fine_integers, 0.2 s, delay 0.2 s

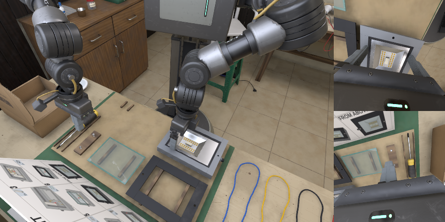R 628 -223 127, 13 -4 -99, -25 -97 0, 0. L 513 97 63, 1 -5 -100, -97 24 -2, 110. Base. Camera 938 155 651, -65 -18 -74, -29 96 3
62753,-22346,12746,30911,-3933,2124,0,51332,9677,6282,19191,-24498,723,10962,0,0,0

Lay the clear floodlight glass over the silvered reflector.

62755,-21991,12592,30912,-3933,2126,0,51387,9706,6657,19211,-24497,747,11000,11,1,-1
